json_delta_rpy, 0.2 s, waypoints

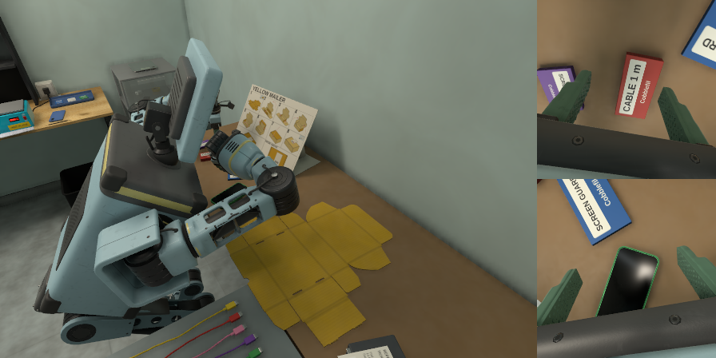R 388 189 116, 30 49 -82, 85 -53 0, 105. L 381 516 91, 1 0 -100, -9 -100 0, 75. Base. Camera 198 -796 783, 25 77 -59, 94 -33 -3

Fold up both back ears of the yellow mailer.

{"right": {"position": {"x": 0.0, "y": 0.5, "z": -0.1}, "rotation": {"roll": -0.1, "pitch": 0.0, "yaw": 0.0}}, "left": {"position": {"x": 0.0, "y": 0.5, "z": -0.2}, "rotation": {"roll": 0.0, "pitch": -0.1, "yaw": 0.0}}, "base": {"forward": -36.9, "left": 5.0, "turn_left": -5.4}}
